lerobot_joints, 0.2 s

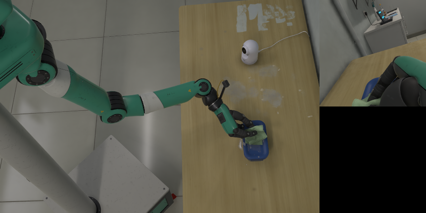R joints 26 15 67 -64 -64 153, 574 -460 817, 54 -62 -57, -75 -66 0, 0, tips 23 50 151, 26 72 154, 9 56 78. Camera -73 -866 2396, 26 42 -87, 71 -70 -13
{"j1.pos": 26.3, "j2.pos": 15.3, "j3.pos": 66.6, "j4.pos": -63.6, "j5.pos": -64.3, "j6.pos": 153.2, "grip.pos": 0, "thumb_x.pos": 22.9, "thumb_y.pos": 50.3, "thumb_z.pos": 151.4, "index_x.pos": 26.1, "index_y.pos": 71.6, "index_z.pos": 153.9, "middle_x.pos": 8.9, "middle_y.pos": 55.6, "middle_z.pos": 78.3}

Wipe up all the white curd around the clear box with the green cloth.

{"j1.pos": 26.0, "j2.pos": 15.0, "j3.pos": 68.8, "j4.pos": -62.8, "j5.pos": -65.4, "j6.pos": 151.5, "grip.pos": 0, "thumb_x.pos": 25.2, "thumb_y.pos": 71.9, "thumb_z.pos": 142.5, "index_x.pos": 28.7, "index_y.pos": 48.5, "index_z.pos": 143.9, "middle_x.pos": 8.8, "middle_y.pos": 55.5, "middle_z.pos": 78.8}
